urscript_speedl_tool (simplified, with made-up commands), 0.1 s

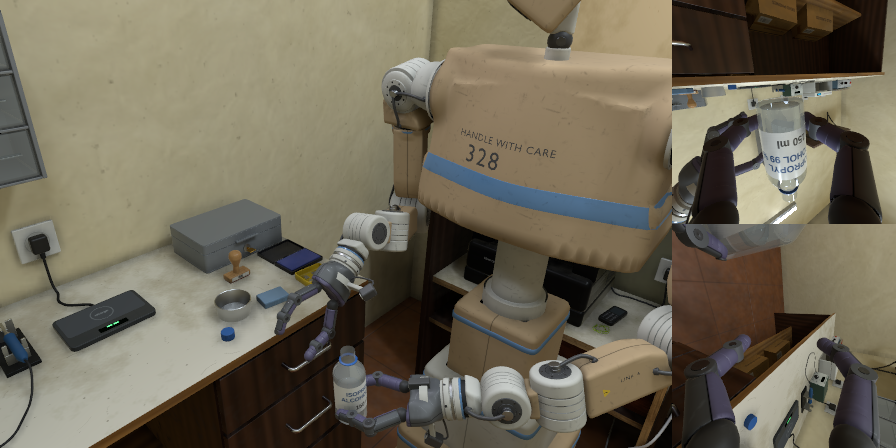R -66 534 645, -52 53 -67, -45 -84 -31, 79, tips 0 -48 146, 0 47 147. L 17 587 560, -95 23 19, -20 -5 -98, 38, tips 0 25 144, 0 -29 146. Camera 1431, 0 44 90, 100 0 0

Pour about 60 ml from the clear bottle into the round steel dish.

right: speedl(in_tool([0.111, -0.065, -0.033, 0.21, 0.49, 1.60]), a=5)
right: rq_move(95)
right: set_thumb([0.000, 0.000, 0.000])
right: set_index([0.000, 0.000, 0.000])
left: speedl(in_tool([0.000, 0.000, 0.000, 0.00, 0.00, 0.00]), a=5)
left: rq_move(209)
left: set_thumb([0.000, 0.000, 0.000])
left: set_index([0.000, 0.000, 0.000])
